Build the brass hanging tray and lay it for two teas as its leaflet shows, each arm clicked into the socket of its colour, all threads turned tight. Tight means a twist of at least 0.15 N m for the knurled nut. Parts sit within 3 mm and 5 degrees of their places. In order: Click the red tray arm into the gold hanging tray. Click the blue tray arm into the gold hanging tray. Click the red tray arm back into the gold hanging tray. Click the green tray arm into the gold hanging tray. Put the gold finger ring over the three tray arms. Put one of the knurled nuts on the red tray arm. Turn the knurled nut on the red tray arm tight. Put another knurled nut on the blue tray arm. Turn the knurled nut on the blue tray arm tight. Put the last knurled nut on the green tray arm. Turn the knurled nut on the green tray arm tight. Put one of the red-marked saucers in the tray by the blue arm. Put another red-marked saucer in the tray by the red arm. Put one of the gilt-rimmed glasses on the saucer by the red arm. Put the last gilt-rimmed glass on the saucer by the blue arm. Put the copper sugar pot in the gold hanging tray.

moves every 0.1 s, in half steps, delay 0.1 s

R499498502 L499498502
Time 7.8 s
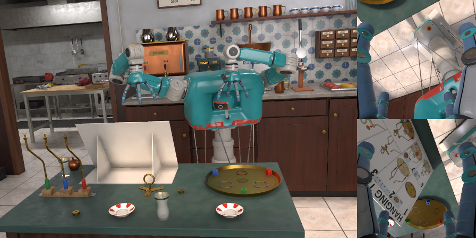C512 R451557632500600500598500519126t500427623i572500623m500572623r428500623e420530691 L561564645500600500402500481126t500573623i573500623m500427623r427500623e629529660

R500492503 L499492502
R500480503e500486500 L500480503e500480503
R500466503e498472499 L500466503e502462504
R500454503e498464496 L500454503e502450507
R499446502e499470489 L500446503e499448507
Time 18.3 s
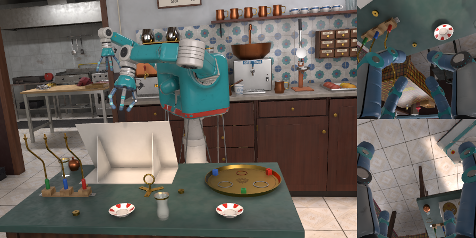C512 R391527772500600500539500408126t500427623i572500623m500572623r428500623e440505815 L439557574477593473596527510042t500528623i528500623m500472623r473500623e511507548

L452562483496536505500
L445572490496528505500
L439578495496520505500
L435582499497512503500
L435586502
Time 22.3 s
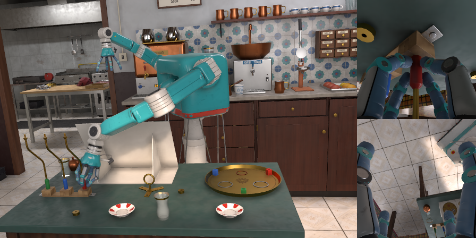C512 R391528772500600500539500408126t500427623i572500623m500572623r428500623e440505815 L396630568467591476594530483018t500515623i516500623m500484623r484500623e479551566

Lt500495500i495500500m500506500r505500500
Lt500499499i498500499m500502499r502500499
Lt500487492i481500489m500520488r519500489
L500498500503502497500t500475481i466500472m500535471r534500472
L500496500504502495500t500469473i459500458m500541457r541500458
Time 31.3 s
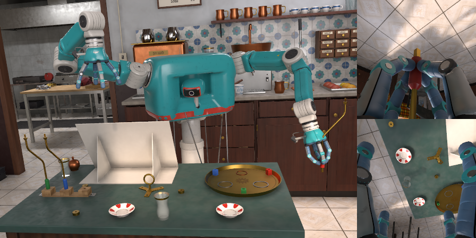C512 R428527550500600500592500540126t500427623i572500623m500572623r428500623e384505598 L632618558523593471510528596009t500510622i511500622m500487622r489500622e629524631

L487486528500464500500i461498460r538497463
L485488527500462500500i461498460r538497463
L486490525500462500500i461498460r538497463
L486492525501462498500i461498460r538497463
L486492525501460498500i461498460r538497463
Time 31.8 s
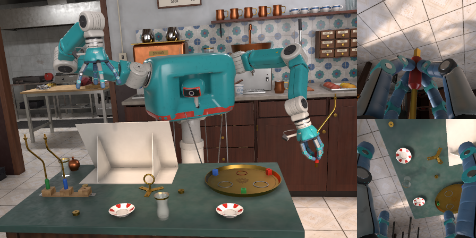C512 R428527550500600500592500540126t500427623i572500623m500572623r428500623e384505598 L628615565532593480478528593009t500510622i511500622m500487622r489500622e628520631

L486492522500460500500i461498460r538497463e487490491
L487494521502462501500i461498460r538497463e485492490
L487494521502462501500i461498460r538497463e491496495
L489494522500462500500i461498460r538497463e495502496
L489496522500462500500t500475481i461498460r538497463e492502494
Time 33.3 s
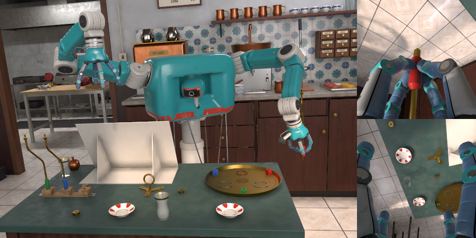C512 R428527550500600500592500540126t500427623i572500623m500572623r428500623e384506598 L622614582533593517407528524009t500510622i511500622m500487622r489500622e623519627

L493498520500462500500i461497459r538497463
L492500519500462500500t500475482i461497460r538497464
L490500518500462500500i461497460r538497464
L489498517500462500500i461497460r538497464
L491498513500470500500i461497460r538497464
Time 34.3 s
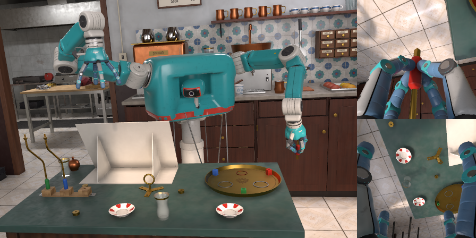C512 R428527550500600500592500540126t500427623i572500623m500572623r428500623e384506598 L618615588521593530406528480010t500510622i511500622m500487622r489500622e625521628

L489498507500476500500i461497459r538497464
L485498511500466500500i461497459r538497464
L482498511500462500500i461497459r538497464
L481500510500462500500i461497459r538497464
L479500506500462500500i461497459r538497463
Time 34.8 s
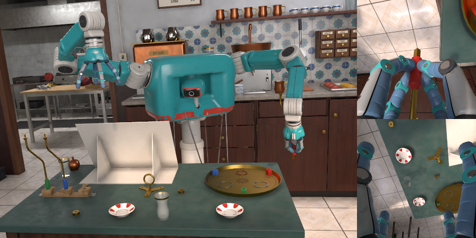C512 R428527550500600500592500540126t500427623i572500623m500572623r428500623e384506598 L615615590513593534414528457010t500510622i511500622m500487622r489500622e625521628

L479498503500462500500i461497459r538497463
L479496503500462500500i461497459r538497463e497500497
L480496502500462500500i461497459r538497464e497500497
L480496502500462500500i461497459m500541453r538497464
L479498503500460500500i461497459r538497464
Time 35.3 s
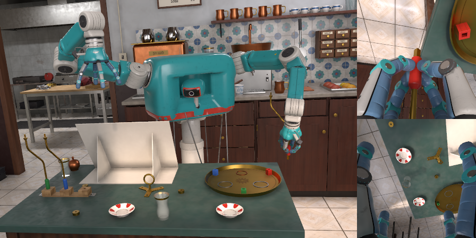C512 R428527550500600500592500540126t500427623i572500623m500572623r428500623e384505598 L609616591501593536435528430010t500510622i511500622m500487622r489500622e625522628

L479498500500462500500i461497459r538497464
L477498499500462500500i461497459m500541454r538497464
L477498499500462500500i461497459r538497464
L477498502500462500500i461497459r538497464
L476498500500462500500i461497459m500541453r538497464
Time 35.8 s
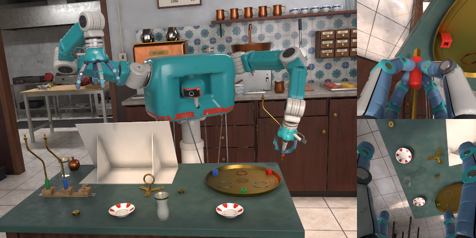C512 R428527550500600500592500540126t500427623i572500623m500572623r428500623e384506598 L603616590488593534464528411010t500510622i511500622m500487622r489500622e626523629

L476498500500462500500i461497459r538497464
L476500500500462500500i461497459r538497464
L477500499500462500500i461497459r538497464
L474502499502462501500i461497459r538497464
L472504499502462501500i461497459r538497464
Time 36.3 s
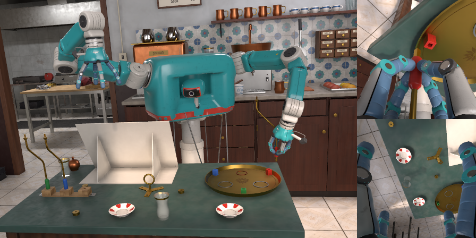C512 R428527550500600500592500540126t500427623i572500623m500572623r428500623e384506598 L597617590477593528498528404010t500510622i511500622m500487622r489500622e627522630

L472506499500460500500i461497459r538497464e497494497
L476510500500464500500i461497459r538497464
L482512500500470500500i461497459r538497464
L489514504500478500500i461497459r538497464
L496510505500484500500i461497459r538497464
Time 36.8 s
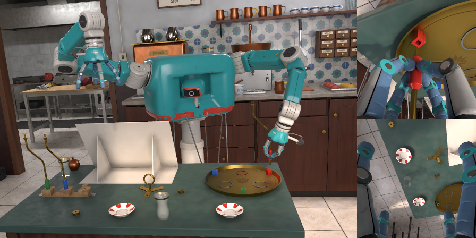C512 R428527550500600500592500540126t500427623i572500623m500572623r428500623e384505598 L590620589470593520528529408010t500510622i511500622m500487622r489500622e627522630

L500506503500490500500t500476483i461497459r538497464
L500500503i461497459r538497464
Li461497459r538497464
Li461497459r538497464
Li461497459r538497464
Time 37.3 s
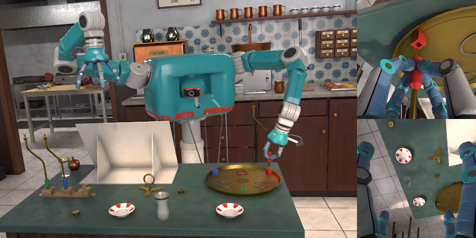C512 R428527550500600500592500540126t500427623i572500623m500572623r428500623e384505598 L590622590468593518533529410010t500510622i511500622m500487622r489500622e628523630

L499500502498500499500i461497459r538497464
L497504500500500497500i461497459r538497464
L496508502501500496500i461497459r538497464
L496510502i461497459r538497464
L496506502500500497500i461497459r538497464
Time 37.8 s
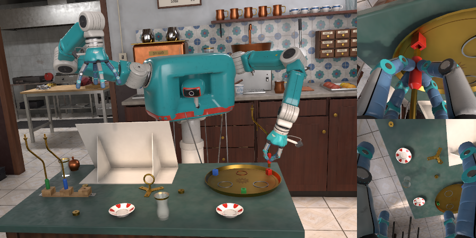C512 R428527550500600500592500540126t500427623i572500623m500572623r428500623e384505598 L590623590471594519534529410010t500510622i511500622m500487622r489500622e627523629

Li461497459r538497464
Li461497459r538497464
Li461497458r538497464
Li461497458r538497464
L499498502498502499500i461497458r538497464
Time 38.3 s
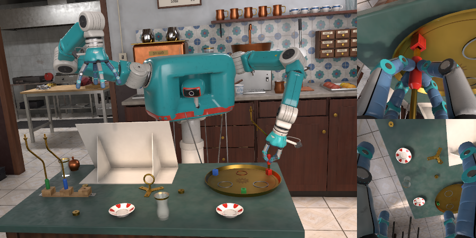C512 R428527550500600500592500540126t500427623i572500623m500572623r428500623e384505598 L589624590471594519534528410010t500510622i511500622m500487622r489500622e626523629

L497502500497502497500i461497459r538497464
L497504500497500497500i461497459r538497464
L499506502i461497458r538497464
L499506502i461497458r538497464
L500506503i461497458r538497464
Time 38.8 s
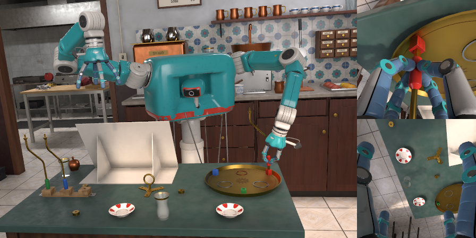C512 R428527550500600500592500540126t500427623i572500623m500572623r428500623e384505598 L589626590473595517534526410010t500510622i511500622m500487622r489500622e625524628

L500506500i461497458r538497464
L500508500i461497458r538497464
L500508500i461497458r538497464
L500506500i461497458r538497464
L499506502i461497458r538497464
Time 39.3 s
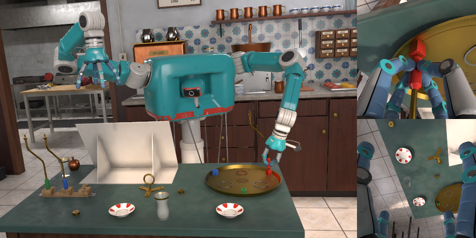C512 R428527550500600500592500540126t500427623i572500623m500572623r428500623e384505598 L589629590473595517534526410010t500510622i511500622m500487622r489500622e625526628

L499506502i461497458r538496464
L500506500i461497458r538496464
Li461497458r538496464
L499500502498500499500i461497458r538496464
Li461497458r538496464
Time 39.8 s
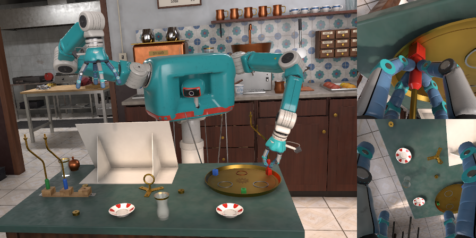C512 R428527550500600500592500540126t500427623i572500623m500572623r428500623e384505598 L589630590473595517534526410009t500510622i511500622m500487622r489500622e625527628

Li461497458r537496464
L499504502i461497458r537496464
L499508502i461497458r537496464
L499510502i461497459r537496465
L500514503i461497459r537496465
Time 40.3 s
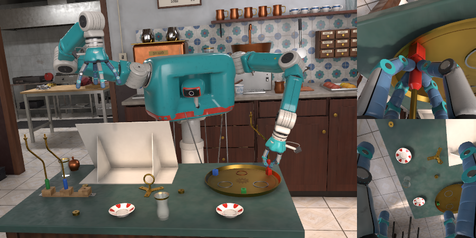C512 R428527550500600500592500540126t500427623i572500623m500572623r428500623e384505598 L589630590473595517534526410009t500510622i511500622m500487622r489500622e624527628

L500516503i461497459r537496465
L500518503t500471476i462500462m500540461r538500462
hold
L499518502
L499512502
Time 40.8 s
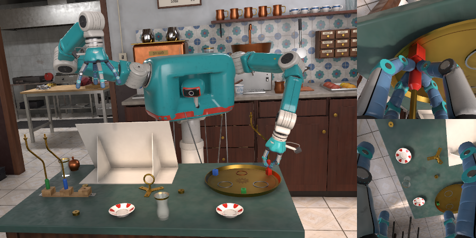C512 R428527550500600500592500540126t500427623i572500623m500572623r428500623e384505598 L589630590473595517534526410009t500510621i511500622m500487622r489500621e624528628

L500504503
L500498503
L500492503
L500490503
hold
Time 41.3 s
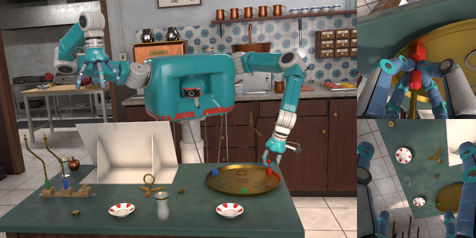C512 R428527549500600500592500540126t500427623i572500623m500572623r428500623e384505598 L589630590473595518534526410009t500510621i511500622m500487622r489500621e625527628

hold
hold
L499496502500500500500
hold
L499496502
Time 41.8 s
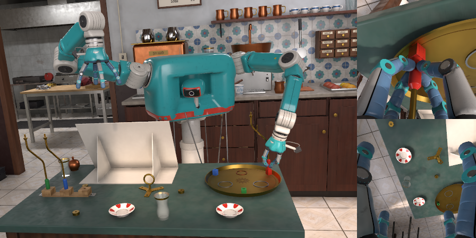C512 R428527549500600500592500540126t500427623i572500623m500572623r428500623e384505598 L589630590474595518534527410009t500510621i511500622m500487622r489500621e624527628

hold
Lt500474479i464500466m500538465r536500467
Lt500487492i480500488m500521488r519500488
Lt500501500i500500501m500500501r500500501
Lt500502500i501500500m500499500r499500500
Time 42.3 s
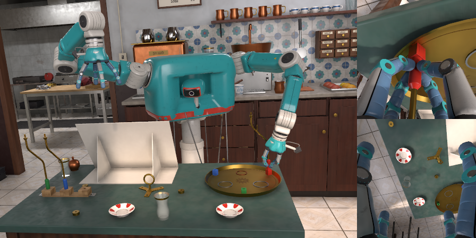C512 R428527550500600500592500540126t500427623i572500623m500572623r428500623e384505598 L589630590473595518534527410010t500510622i512500622m500487623r488500622e624527628

Lt500502499i502500499m500498499r498500499
Lt500503500i502500499m500497499r497500499
Lt500511500i509500499m500491499r490500500
L500498503t500511502i512500500m500489500r489500501
Lt500509501i509500500m500492500
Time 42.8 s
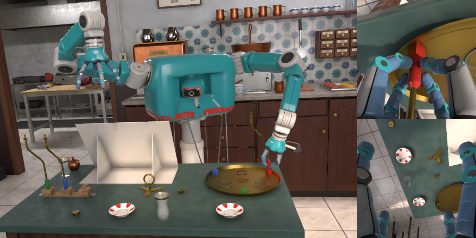C512 R428527550500600500592500540126t500427623i572500623m500572623r428500623e384505598 L589630590473595518534527410025t500519622i518500622m500480623r482500622e624527628

Li505500501r494500501
hold
Lt500501500
hold
hold
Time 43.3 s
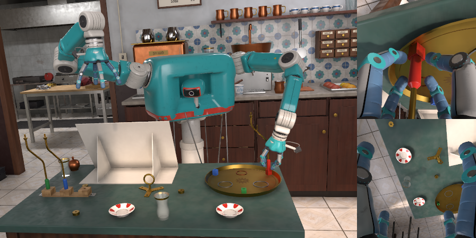C512 R428527550500600500592500540126t500427623i572500623m500572623r428500623e384505598 L589630590473595518534527410038t500525623i526500623m500474623r475500623e624527628

R493508502500492500500t500506500i494500500m500494500r506500500 L503486500
R485522503498484499500t500512500i488500500m500488500r512500500 L505472497
R478530507498474496500t500511500i489500500m500489500r511500500 L508460494
R475534510498466496500t500509499i490500499m500490499r510500499 L510454495
R478534510498464496500t500506500i490500500m500490500r511500500 L514450493
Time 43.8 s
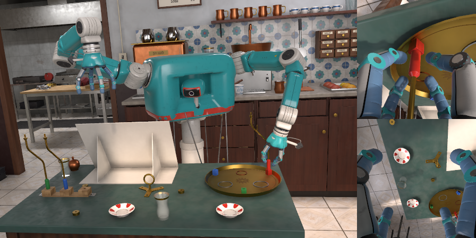C512 R425533550502600500585499553109t500439623i561500624m500561624r439500624e383500605 L590624589473595518534526410038t500525623i526500623m500474623r474500623e625524628

R479534509498462496500t500505500i489500500m500489500r511500500 L516448490
R479532509498462496500t500505500i488500500m500488500r512500500 L523450488498500499500
R481530510498462496500t500506500i489500500m500489500r511500500 L533450489497496497500
R482528511500462494500t500508500i489500500m500489500r512500500 L535434493495488493500
R484526510501462496500t500508500i488500500m500488500r512500500 L529412496493480489500t500505500i505500500m500496500r495500500
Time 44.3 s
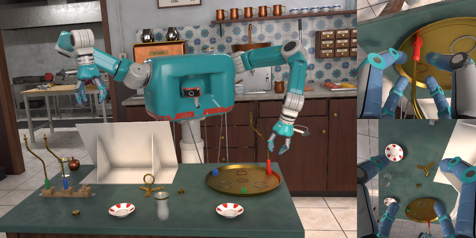C512 R420543552506600500562496579084t500448623i545500623m500545623r455500623e383491616 L597611586474595516537525410038t500525623i526500623m500474623r474500623e629516632

R484526510501462496500t500509500i488500500m500488500r512500500 L520402501493476484500t500514500i513500500m500487500r487500500
R484528510501462496500t500508500i488500500m500488500r512500500 L512402505494474482500t500521500i521500500m500479500r479500500
R484526510501464496500t500511500i494500500m500494500r506500500 L505402507494472482500t500525500i526500500m500474500r474500500
R485524508501464496500t500512500i494500500m500494500r505500500 L503402508494472482500t500526500i528500500m500472500r472500500e476412532
R485524508501462496500t500512500 L501402508496474480500t500527500i528500499m500472500r471500500e473418532
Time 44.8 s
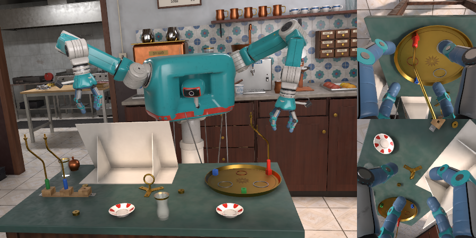C512 R416550555510599504531493595056t500462623i531500623m500531623r470500623e383490619 L602586586487599504560511421084t500549623i548500624m500452624r452500624e629494640

R485526508503462497500t500504499i491500498m500491498r509500498 L499402510497476482500i520500499m500480499e486438535
R488526508503462497500t500513495i477500491m500477491r523500491 L501412511499480486500m500489499r489500499e494454535
R489524507503462497500t500504499i495500498m500495498r505500498 L507428511499486492500
R488524508503462497500t500501501i506500502m500506502r494500502 L508452509500492494500
R486524507503464497500 L508474506
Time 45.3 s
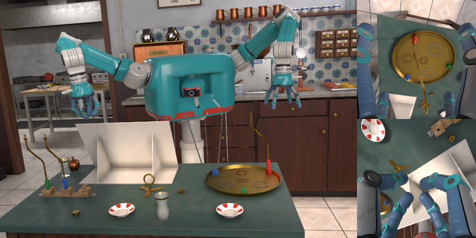C512 R412557556511599510496490599028t500475621i517500619m500517619r483500619e382491618 L603563588499600500574501433126t500572623i573500623m500427623r427500623e625478649

R488524508503464497500
R489524507503462497500
R489524507504462498500 L502498501
R489524507504462498500m500501500r499500500
R489524507504462498500
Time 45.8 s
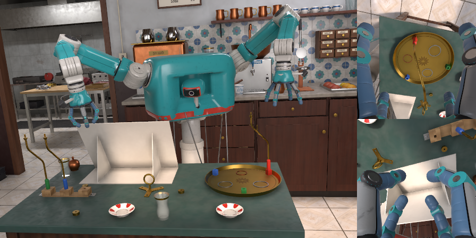C512 R409565558508598516462488592041t500472623i527500623m500527623r473500623e382493616 L604562589500600501575500433126t500572623i573500623m500427623r427500623e625477651

R491524508504464498500
R491522508504464498500
R489522507503464500500
R493514505503478500500
hold
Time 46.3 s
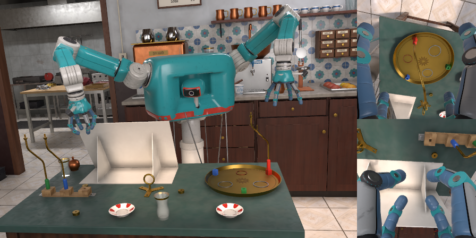C512 R406571560503598522434486574042t500472623i527500623m500528623r472500623e381496613 L604562589500600501575500433126t500572623i573500623m500427623r427500623e625477651

hold
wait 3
R499494502
hold
hold
hold
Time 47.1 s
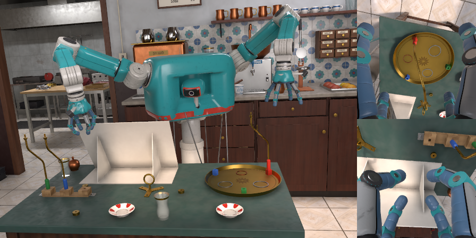C512 R406571560503597522433485573042t500472623i527500623m500528623r472500623e381496613 L604562589500600501575500433126t500572623i573500623m500427623r427500623e625477651

R496508505502484501500
R492520506503468500500
R491526508506462500500
R489524507504462501500
R491524508504462501500
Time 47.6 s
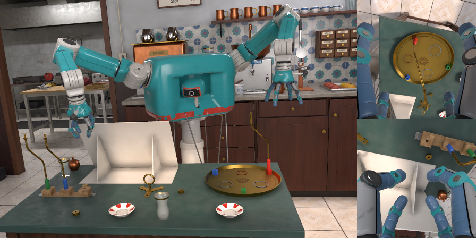C512 R405575561499597525421484559042t500472623i527500623m500528623r472500623e381498611 L604562589500600501575500433126t500572623i573500623m500427623r427500623e625477651

R489524509504462501500
R489524509504462501500
R491524508504462501500
R489524507504464501500
R488524508504464501500
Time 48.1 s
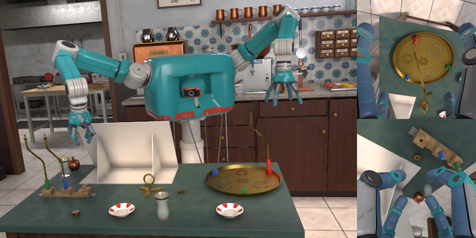C512 R402582563489596526406481527042t500472623i527500623m500528623r472500623e381500609 L604562589500600501575500433126t500572623i573500623m500427623r427500623e625477651

R489526509503462503500
R489526509503462503500
R488526511503462503500
R487526510503462503500
R487526510503464503500
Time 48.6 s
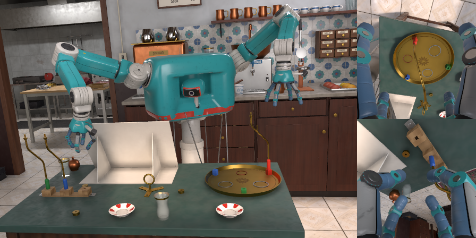C512 R399589565478595524402479493042t500472623i527500623m500528623r472500623e381502608 L604562589500600501575500433126t500572623i573500623m500427623r427500623e625477651

R487526510502464504500
R487526510502462504500
R485528511502462504500
R484530513502462504500
R484530513502462504500
